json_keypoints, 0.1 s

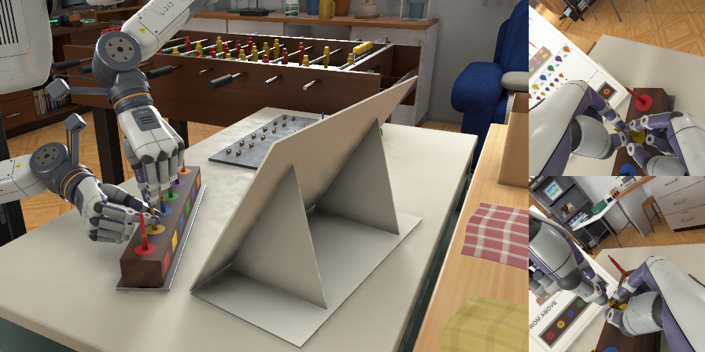R 512 37 72, 77 58 -27, 60 -80 0, 0, tips 15 38 124, 17 54 126, 7 44 67, -10 41 60, -21 40 54. L 512 38 108, 0 1 -100, -98 22 0, 0, tips 15 -39 124, 17 -54 125, 7 -44 64, -9 -41 57, -21 -40 52. Base. Camera 1098 -397 448, -58 71 -40, 78 63 0
{"right": {"points": [419.7, -32.0, 105.1, 506.2, 45.0, 72.2, 518.2, 29.0, 72.2], "thumb": [15.1, 37.5, 124.2], "index": [16.8, 54.3, 126.1], "middle": [6.7, 44.1, 67.2], "ring": [-9.9, 41.4, 59.7], "little": [-21.0, 40.1, 54.4]}, "left": {"points": [512.7, 36.3, 228.0, 502.7, 39.8, 108.0, 522.3, 35.3, 107.9], "thumb": [15.1, -38.6, 124.1], "index": [17.1, -54.2, 125.4], "middle": [6.7, -44.0, 64.5], "ring": [-9.5, -41.1, 57.3], "little": [-21.2, -40.2, 52.1]}, "base": [0.0, 0.0, 0.000]}

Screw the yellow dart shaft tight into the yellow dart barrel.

{"right": {"points": [419.2, -32.3, 105.2, 505.7, 44.8, 72.4, 517.8, 28.5, 72.3], "thumb": [15.1, 41.8, 123.0], "index": [17.2, 48.8, 123.9], "middle": [6.7, 44.1, 67.3], "ring": [-10.0, 41.4, 59.5], "little": [-20.6, 40.2, 54.7]}, "left": {"points": [513.8, 37.9, 228.0, 505.5, 44.1, 108.0, 521.2, 31.5, 107.9], "thumb": [16.1, -47.5, 120.9], "index": [18.4, -44.8, 121.6], "middle": [6.7, -45.0, 62.5], "ring": [-10.5, -42.1, 56.3], "little": [-21.1, -41.0, 51.9]}}
